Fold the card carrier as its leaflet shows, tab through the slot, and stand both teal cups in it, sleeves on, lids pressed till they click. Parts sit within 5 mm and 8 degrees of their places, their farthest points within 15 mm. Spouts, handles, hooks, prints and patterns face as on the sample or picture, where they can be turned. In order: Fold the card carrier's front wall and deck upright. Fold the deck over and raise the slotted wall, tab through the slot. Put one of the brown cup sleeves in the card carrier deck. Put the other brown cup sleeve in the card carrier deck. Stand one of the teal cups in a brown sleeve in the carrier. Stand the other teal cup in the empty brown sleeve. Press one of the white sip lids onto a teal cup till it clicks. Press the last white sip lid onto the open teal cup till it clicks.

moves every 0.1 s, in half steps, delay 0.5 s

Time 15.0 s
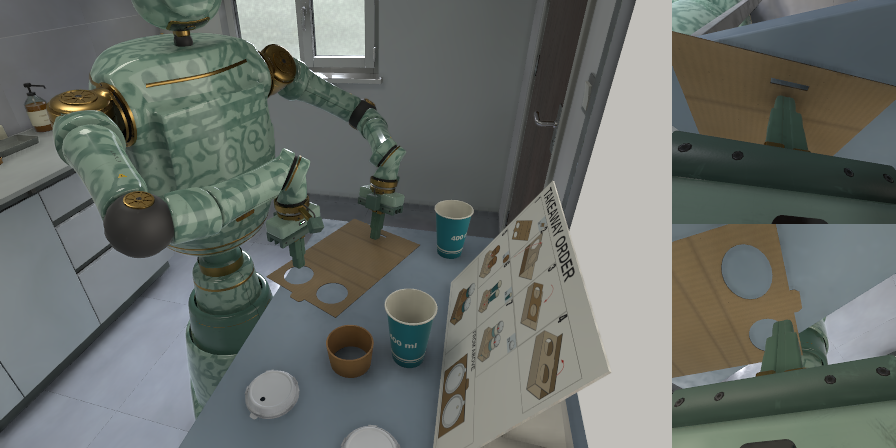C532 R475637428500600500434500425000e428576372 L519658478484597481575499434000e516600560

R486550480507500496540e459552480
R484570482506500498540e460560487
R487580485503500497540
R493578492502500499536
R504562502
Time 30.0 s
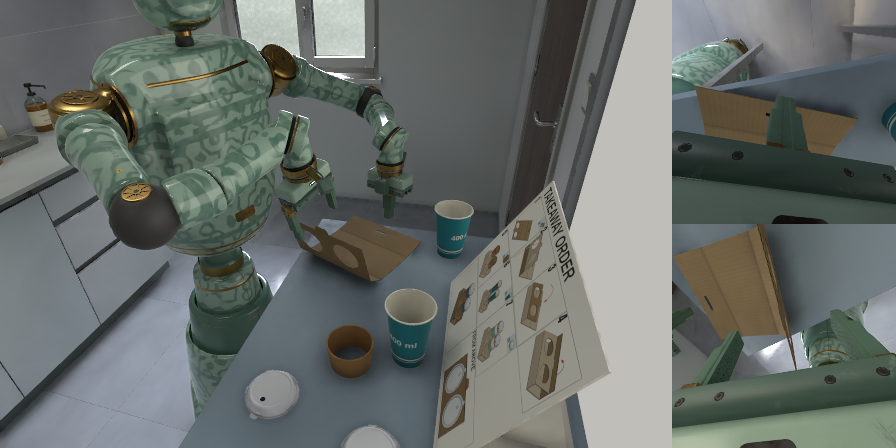C532 R483619436518596521437528427099e426575370 L529649490501600501575500434000e520591562

hold
hold
hold
R498500501
R497500503
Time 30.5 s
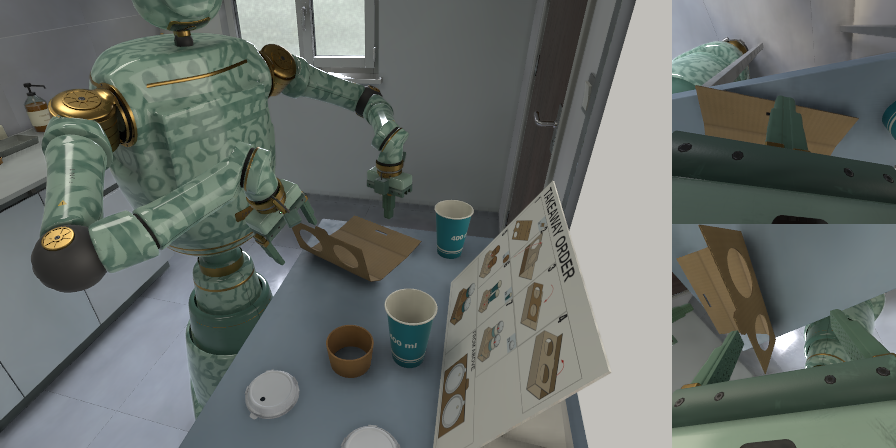C532 R474623426527591531440541431099e405583363 L529649490501600501575500434000e520591562

hold
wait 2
R500508500 L500506500
R500518500502500499500 L499516498
R502532499 L499530498
R504542499 L499538498
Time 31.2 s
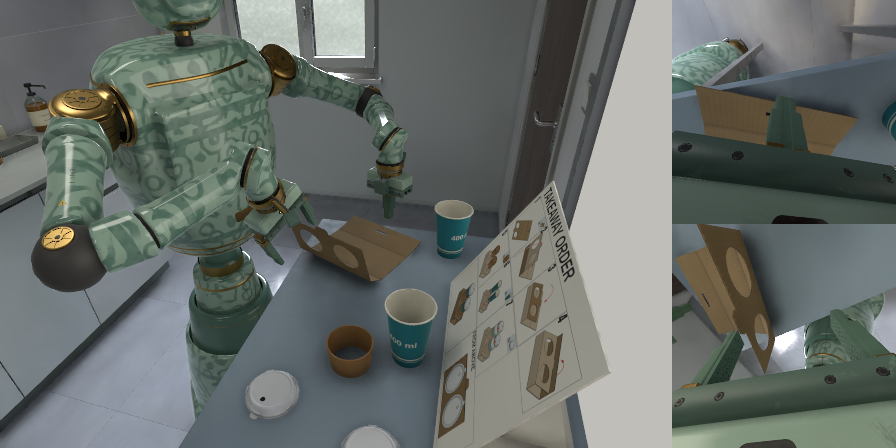C532 R474623426527591531440541431099e405583363 L529649490501600501575500434000e520591562

R509542508 L500536497
R517532517 L499528498
R529512533500498500500 L499516498
R539494545
R548484556500500500500
R551486559
